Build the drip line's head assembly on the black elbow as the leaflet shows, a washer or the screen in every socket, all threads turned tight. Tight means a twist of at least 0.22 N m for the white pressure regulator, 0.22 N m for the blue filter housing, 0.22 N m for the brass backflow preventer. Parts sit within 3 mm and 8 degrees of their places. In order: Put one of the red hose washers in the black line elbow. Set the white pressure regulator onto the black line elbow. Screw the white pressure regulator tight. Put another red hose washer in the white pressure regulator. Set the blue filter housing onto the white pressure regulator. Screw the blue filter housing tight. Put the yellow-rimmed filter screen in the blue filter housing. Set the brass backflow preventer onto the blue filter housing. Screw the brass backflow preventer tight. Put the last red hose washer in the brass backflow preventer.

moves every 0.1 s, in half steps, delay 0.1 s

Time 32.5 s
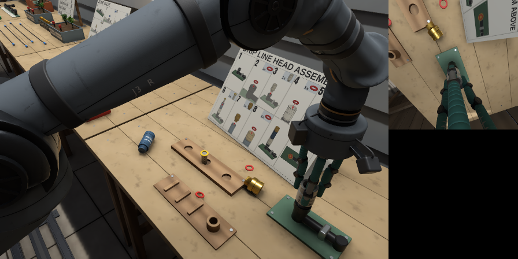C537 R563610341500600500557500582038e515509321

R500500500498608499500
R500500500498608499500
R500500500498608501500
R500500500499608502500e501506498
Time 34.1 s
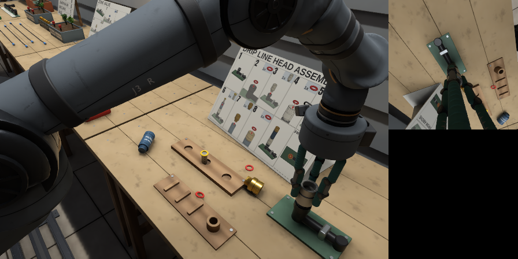C537 R563610341500600500437500423037e515509321

R500500500499608502500
R500500500498608501500e498506499
R500500500498608501500
R500500500500608500500
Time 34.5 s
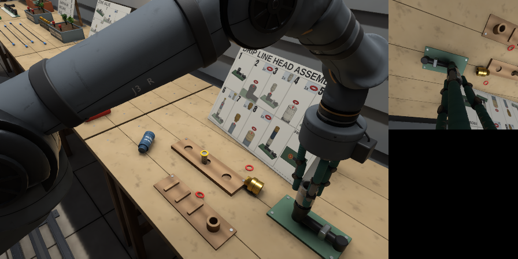C537 R563610341500600500400500493037e515509320

R500500500498610499500
R500500500498608501500
R500500500500608500500
R500500500500602500500e501504498
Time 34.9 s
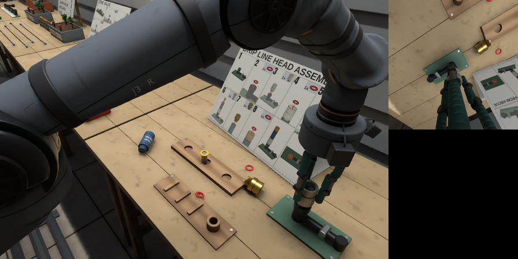C537 R563610342500600500426500567037e515509321

R500500500499564502500
R500500500500522500500
hold
hold
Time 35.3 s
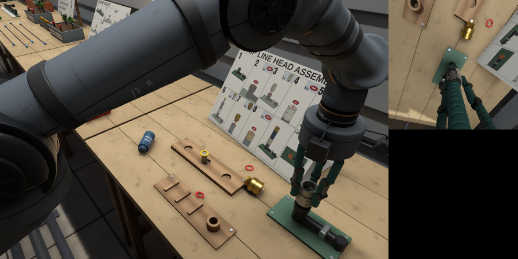C537 R563610342500600500466500594037e514509320

R500500500500500500510
R500500500500500500509
hold
hold
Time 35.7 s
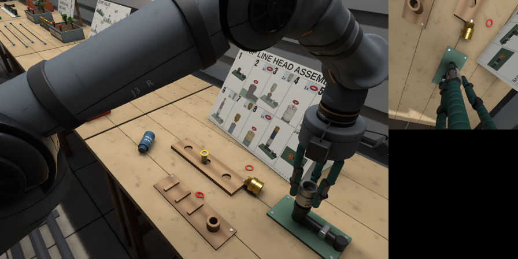C537 R563610342500600500466500594045e514509320

R500500500500492500500
R500500500500454500500
R500500500500414500500
R500500500500396500500
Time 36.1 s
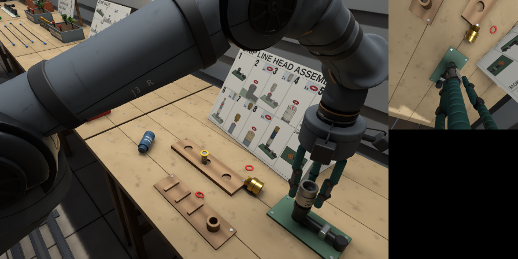C537 R563610342500600500445500584047e515509321

R500500500500392500500
R500500500500392500500
R500500500500392500500e499508498
R500500500502392501500
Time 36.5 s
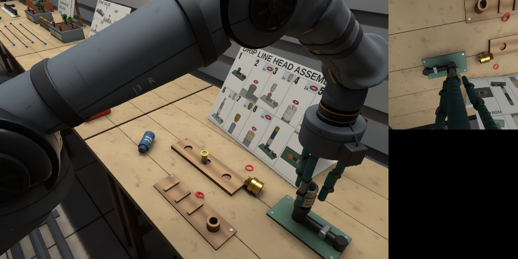C537 R563610342500600500402500519047e515509321

R501500498502392501500
R500500500502392501500
R500500500500392500500
R500500500500392500500
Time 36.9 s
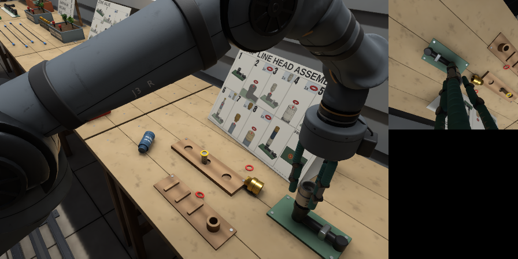C537 R563610342500600500419500442047e515510321

R500500500502392501500
R500500500502390501500e501502498
R500500500500392500500
R500500500500392500500
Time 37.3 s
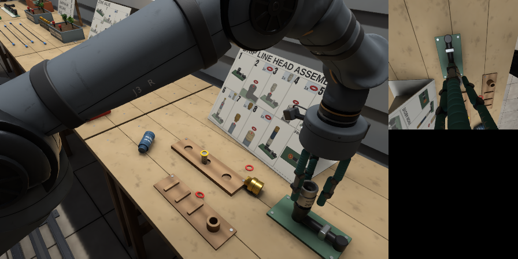C537 R563610341500600500486500401047e515509321

R500500500502392501500
R500500500502392501500e499504496
R500500500500392500500
R500500500500392500500
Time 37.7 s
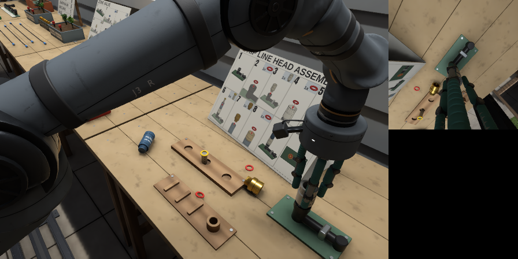C537 R563610341500600500562500421047e515510320

R500500500502392501500
R500500500502392501500
R500500500500392500500e498504499
R500500500500392500500
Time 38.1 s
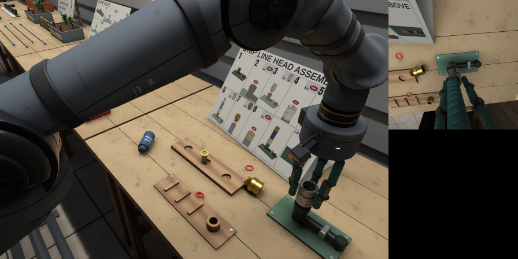C537 R563610341500600500600500491047e515509321

R500500500500392500500
R500500500502392501500
R500500500502392501500
R501500498500392500500
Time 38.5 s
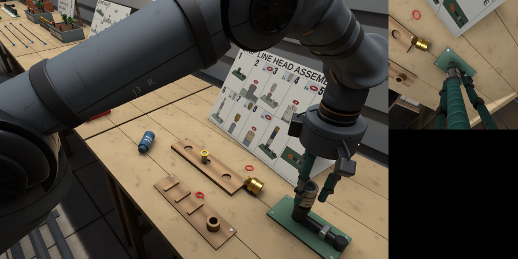C537 R563610341499600500576500565047e515510321

R500500500501400498500e497506497
R499500502501436498500
R498500499500476500500
hold
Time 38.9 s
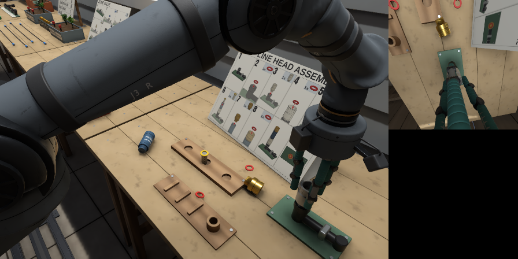C537 R563610341500600500527500596047e514510320

R500502500500502500486
hold
R500500500500500500500
hold
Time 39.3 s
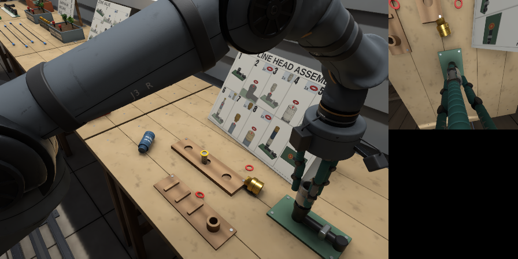C537 R563610341500600500527500596038e514510320

hold
hold
R500498500500508500500
R500498500500544500500
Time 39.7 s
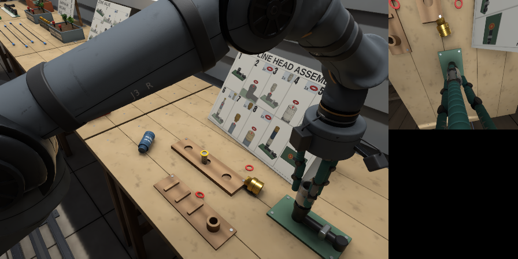C537 R563610342500600500527500596037e514510320

R500498500500586500500
R500500500500604500500
R500500500499608502500
R500500500499608502500
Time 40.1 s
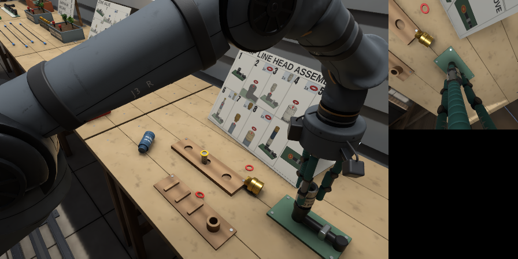C537 R563610341500600500578500563037e514510320

R500500500499608502500e501502498
R500500500498608501500
R500500500498610501500
R500500500500610500500e501502498
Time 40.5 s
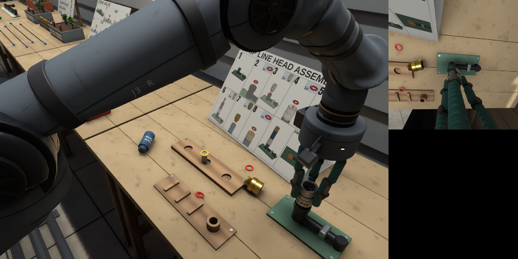C537 R563610342500600500599500487038e515510321

R500500500500608500500
R500500500500608500500
R500500500498608501500
R500500500498608501500e501504502
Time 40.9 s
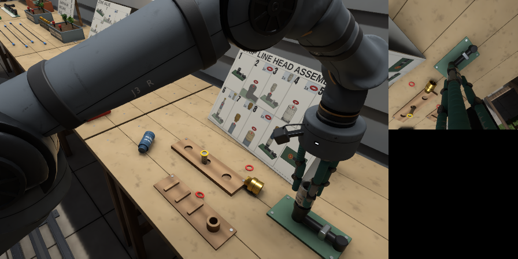C537 R563610341500600501559500419037e515509320

R500500500498608499500
R500500500500608500500
R500500500500608500500
R500500500498608499500e498502499
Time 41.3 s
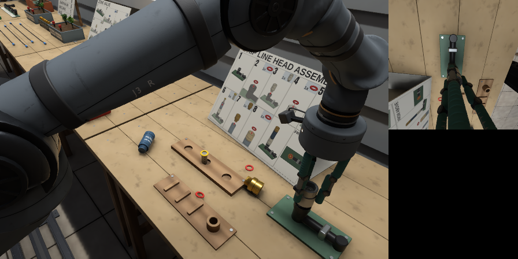C537 R563610341500600500482500402037e515510321

R500500500498608501500
R500500500500608500500
R500500500498608499500
R500500500498608501500e498504499
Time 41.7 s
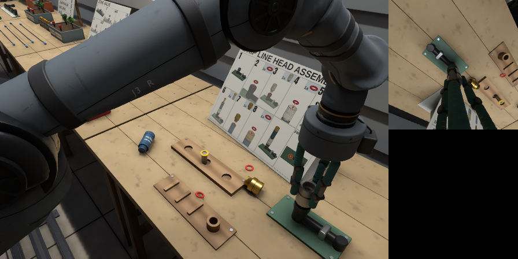C537 R563611341500600501416500445037e515510321

R500500500500608500500
R500500500500610500500
R500500500498608501500
R500500500498608501500
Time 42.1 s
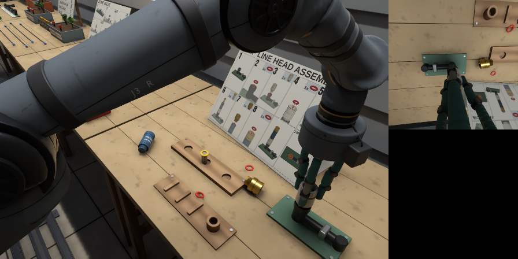C537 R563611341500600501403500522037e515510320

R500500500498608501500
R500500500498608499500e499502502
R500500500498602501500
R500500500499564502500
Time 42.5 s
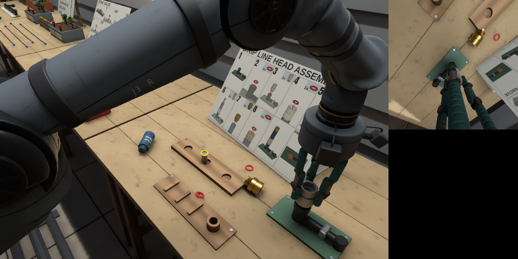C537 R563611341500600500448500585037e515509321

R500498500500524500500
hold
hold
R500498500500500500510
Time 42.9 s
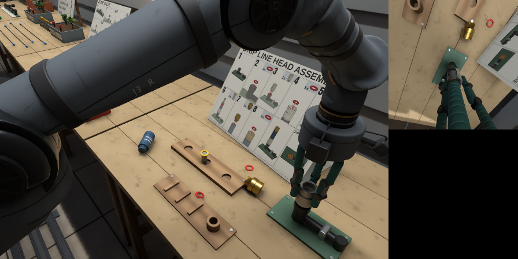C537 R563611341500600500466500594037e515509321

R500498500500500500509
hold
hold
R500502500500492500500
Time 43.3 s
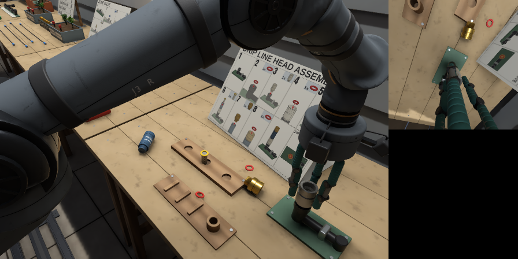C537 R563610341500600500466500594047e515509321

R500502500500454500500
R500500500500416500500
R500500500500398500500e499506498
R500500500500392500500
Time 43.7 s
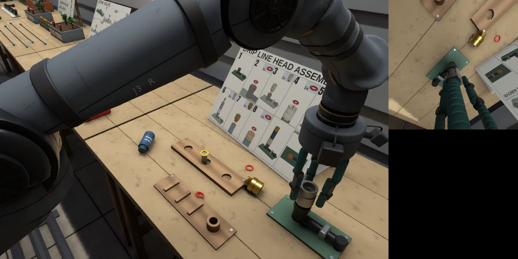C537 R563610342500600500430500572047e515509321

R500500500500392500500
R500500500502392501500
R500500500502392501500
R501500498500392500500
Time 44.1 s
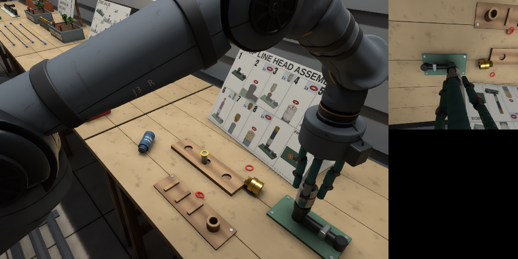C537 R563611342500600500400500499047e515510321

R500500500500392500500e498504499
R500500500502392501500
R500500500502394501500
R501500498502394501500
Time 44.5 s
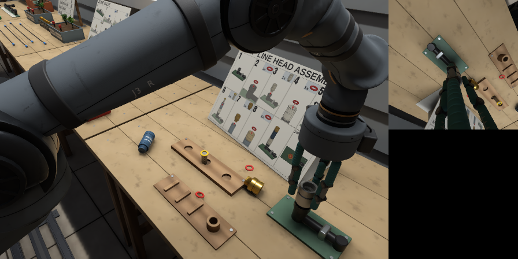C537 R563611341500600500431500427047e515510321

R500500500500392500500
R500500500501394498500
R499500502502394501500e499504498
R500500500502394501500
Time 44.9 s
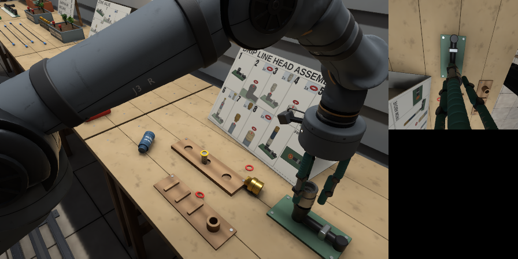C537 R563611341500600500505500400047e515509321

R500500500500392500500
R500500500500392500500
R500500500500392500500
R501500498500392500500e499504498
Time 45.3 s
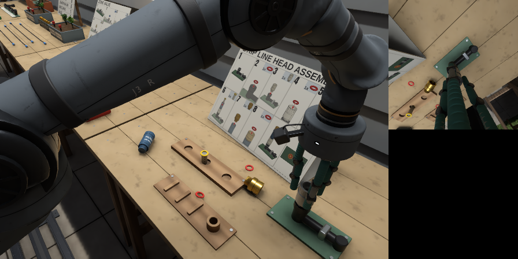C537 R563610342500600500575500434047e515510321

R500500500500392500500
R500500500502392501500
R500500500502392501500
R500500500500392500500
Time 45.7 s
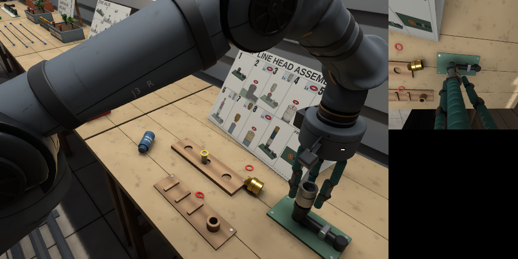C537 R563610341500600501600500508047e515510321

R500500500500394500500e500506500
R500500500500394500500
R500500500500392500500
R500500500500392500500
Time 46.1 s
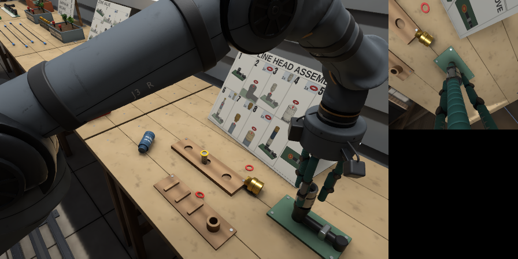C537 R563610341500600500563500578047e515510320

R500500500500394500500
R498500499500420500500
R498500501500462500500
hold
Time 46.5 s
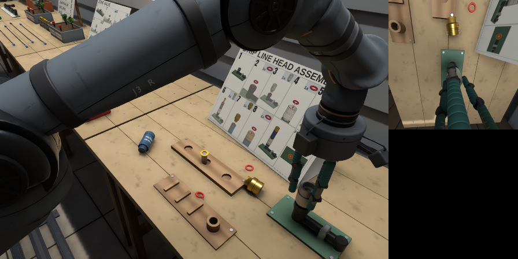C537 R563610341500600500503500600047e515510321

hold
hold
R502500501502502501500
R502500499502504499486
hold
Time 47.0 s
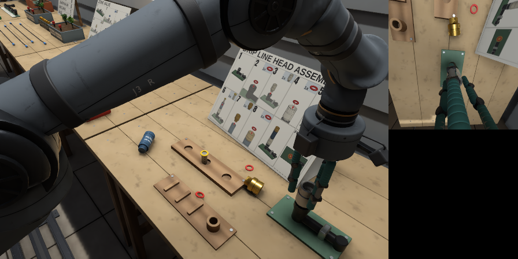C537 R563610342500600500502500600047e515510321

R500500500500502500500
hold
hold
hold
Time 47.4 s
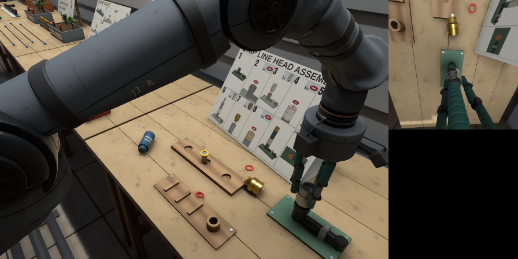C537 R563611342500600501504499600038e515509321

R500500500500508500500
R500500500500546500500
R500500500500588500500
R500500500499608502500
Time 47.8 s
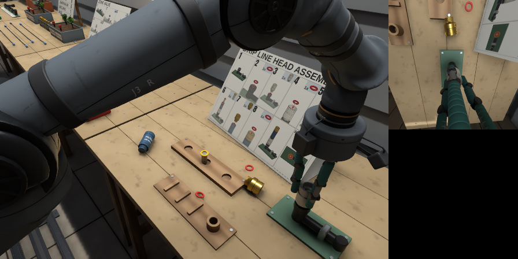C537 R563611342500600501518499598037e515509321

R500500500499610502500
R500500500499612502500
R500500500499612502500
R500500500499612502500
